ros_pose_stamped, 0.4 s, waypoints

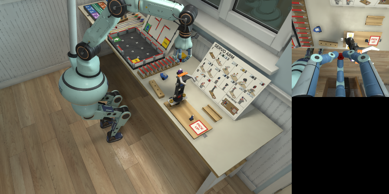R 380 -396 1056, 2 1 -100, -39 -92 -2, 13, tips 0 -14 146, 14 7 146, -12 7 146. Base. Camera -188 -1098 1734, 30 59 -75, 90 -44 2
pose: {position: {x: 0.3803, y: -0.3961, z: 1.0561}, orientation: {x: -0.980, y: 0.199, z: -0.007, w: 0.008}}
gripper: {position: 0.0131}
thumb: {thumb_x: 0.0000, thumb_y: -0.0141, thumb_z: 0.1458}
index: {index_x: 0.0136, index_y: 0.0071, index_z: 0.1460}
middle: {middle_x: -0.0124, middle_y: 0.0071, middle_z: 0.1461}
base: {forward: 0.0000, left: 0.0000, turn_left: 0.000}

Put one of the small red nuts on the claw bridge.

pose: {position: {x: 0.3767, y: -0.4592, z: 1.0614}, orientation: {x: -0.978, y: 0.209, z: -0.006, w: 0.006}}
gripper: {position: 0.0000}
thumb: {thumb_x: 0.0000, thumb_y: -0.0102, thumb_z: 0.1440}
index: {index_x: 0.0077, index_y: 0.0041, index_z: 0.1434}
middle: {middle_x: -0.0067, middle_y: 0.0043, middle_z: 0.1436}
base: {forward: -0.0001, left: -0.0001, turn_left: 0.000}
